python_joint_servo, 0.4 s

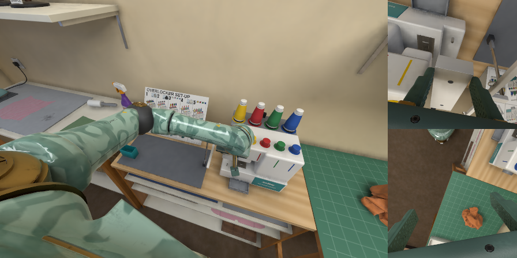R joints 159 55 -119 101 -107 143 -149, 339 -321 659, 1 0 -100, 70 71 0, 110. L joints 69 24 -88 99 73 -103 122, 496 90 232, 44 9 -89, -20 98 0, 54. Torso joints 450. Base. Head 30 45. Camera 104 40 731, 62 35 -70, 50 -87 0
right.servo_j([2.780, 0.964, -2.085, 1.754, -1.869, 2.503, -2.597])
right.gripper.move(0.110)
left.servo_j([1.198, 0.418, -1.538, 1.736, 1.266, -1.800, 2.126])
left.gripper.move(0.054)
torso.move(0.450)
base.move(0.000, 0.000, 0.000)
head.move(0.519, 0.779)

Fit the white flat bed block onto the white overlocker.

left.servo_j([1.121, 0.364, -1.582, 1.569, 1.108, -1.623, 2.034])
left.gripper.move(0.044)
